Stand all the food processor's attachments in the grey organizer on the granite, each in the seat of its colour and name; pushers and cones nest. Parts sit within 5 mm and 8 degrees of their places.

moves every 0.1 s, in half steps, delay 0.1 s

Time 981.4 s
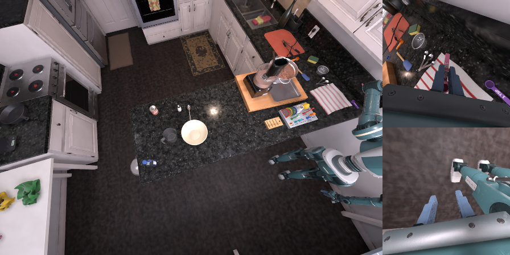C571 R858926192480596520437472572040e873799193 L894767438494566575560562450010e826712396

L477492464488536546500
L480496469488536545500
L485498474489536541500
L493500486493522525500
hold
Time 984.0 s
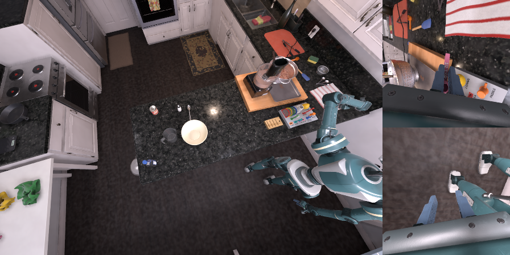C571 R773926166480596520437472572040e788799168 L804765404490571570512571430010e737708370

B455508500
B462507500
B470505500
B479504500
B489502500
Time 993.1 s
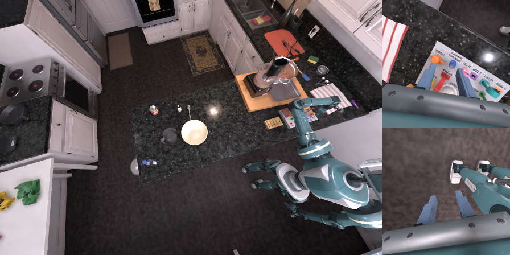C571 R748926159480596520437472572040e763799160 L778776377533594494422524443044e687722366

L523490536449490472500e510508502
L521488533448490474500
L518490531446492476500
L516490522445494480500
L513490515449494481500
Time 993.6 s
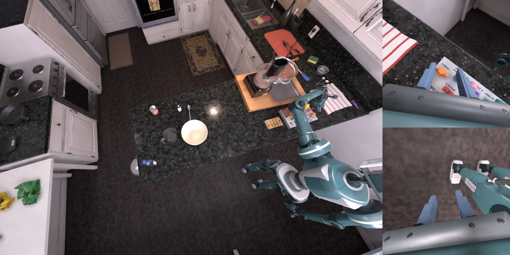C571 R748926159480596520437472572040e762799160 L783774386555571457431510428044e690726367

L508492508468496487500
hold
L502498500498500500500
hold
hold
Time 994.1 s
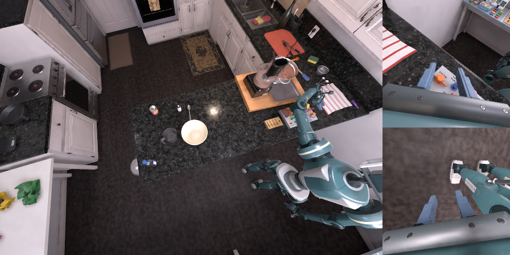C571 R748926159480596520437472572040e762799160 L784772387561557445433500426044e696730367

hold
hold
B502500500
B508499500
B516497500
B525495500
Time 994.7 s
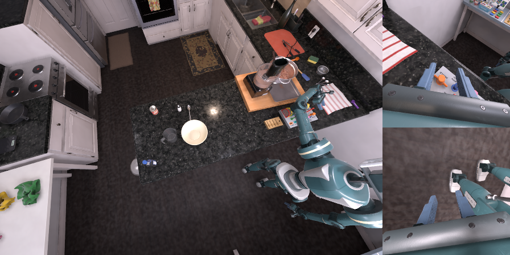C571 R750926160480596520437472572040e763799161 L786772388561557446433500425044e697730368

B534494500
B541493500
L502502500 B548492500
B554490500
B560489500
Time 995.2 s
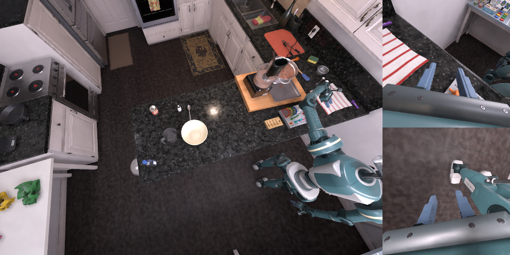C571 R770926166480596520437472572040e781799166 L806772394561557446433500426044e715730373

B564489500
B567488500
B569488500
B571488500
B572488500
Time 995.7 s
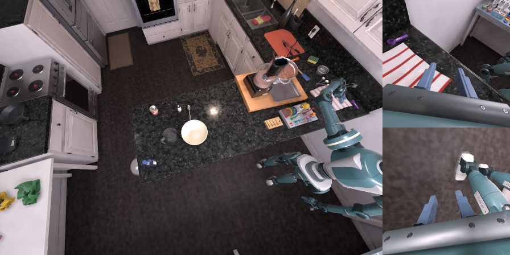C571 R807926177480596520437472572040e822799179 L844772405561558446433500426044e756730385

B571487500
B568487500
B566488500
B562489500
B557490500
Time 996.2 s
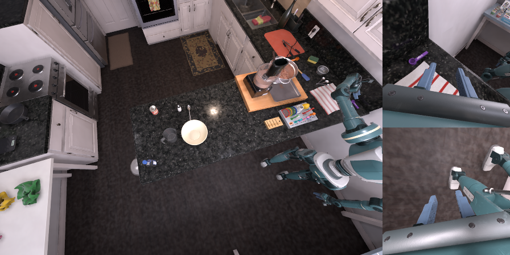C571 R839926187480596520437472572040e850799187 L876772415561558445433500426044e784730394

B551491500
B544493500
B537494500
B530495500
B521496500
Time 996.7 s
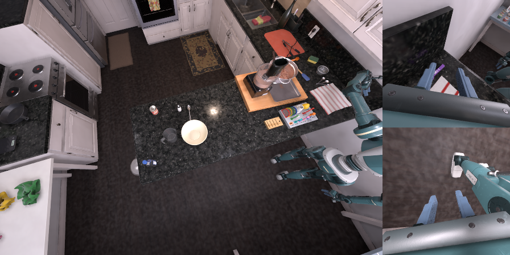C571 R862926194480596520437472572040e875799195 L899773422561558445433500426044e809730402

B512498500
hold
hold
hold
hold
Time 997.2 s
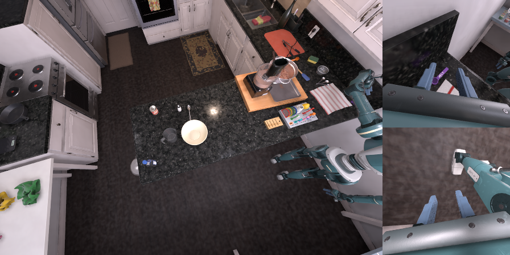C571 R866926195480596520437472572040e881799197 L903772424561557445433500426044e815730404

hold
hold
L505524497
L509552496500502500500
L507578497
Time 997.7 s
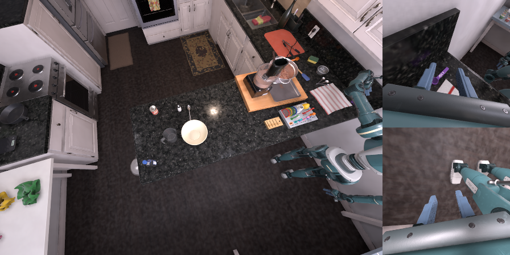C571 R866926195480596520437472572040e881799197 L904777423561558445433500426044e817732404

L502590498
L500590500
L500580500
L500566500
L500554500
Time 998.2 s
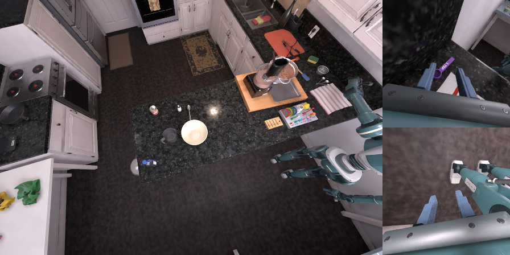C571 R867926195480596520437472572040e881799197 L904797423560557445432500426044e822740402

L500530500
L500510500
L500500500
hold
L502502498
L513512488
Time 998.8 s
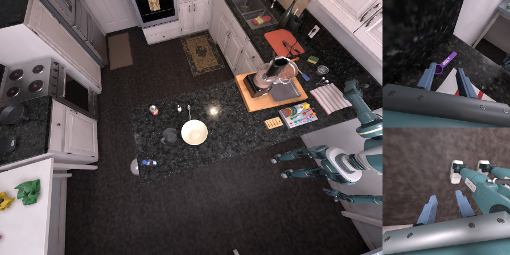C571 R867926195480596520437472572040e881799197 L904803423561557445433500426044e825744401

L524524475
L532532468
L533532468
L528526473
L518522481
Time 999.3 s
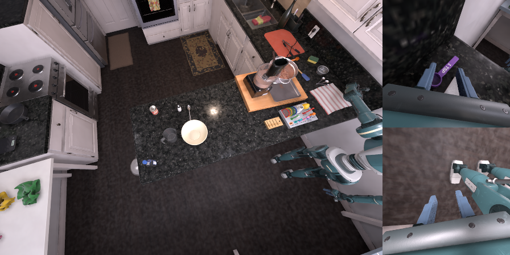C571 R867926195480596520437472572040e881799197 L911809416561557445432500426044e828746400

L508514490500502502464
hold
L500504498500500500500
L498502500
hold
